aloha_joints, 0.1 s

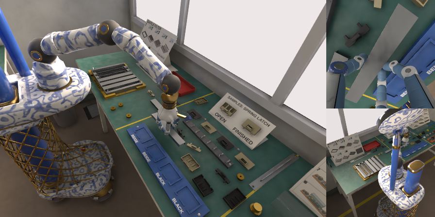R joints 34 66 -39 61 40 64 106, 430 -483 49, 1 -1 -100, -100 -4 0, 24, tips 0 -37 150, 8 8 147, -9 8 147. Torso joints 592. Base. Camera 80 -937 677, 44 62 -66, 84 -53 6
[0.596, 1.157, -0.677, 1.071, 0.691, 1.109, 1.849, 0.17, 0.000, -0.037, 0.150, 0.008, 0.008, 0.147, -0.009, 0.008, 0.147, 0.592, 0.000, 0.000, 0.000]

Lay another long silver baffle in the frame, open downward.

[0.485, 1.013, -0.670, 1.306, 0.657, 1.035, 1.730, 0.06, 0.000, -0.025, 0.148, 0.006, -0.003, 0.144, -0.007, -0.004, 0.144, 0.592, 0.000, 0.000, 0.000]
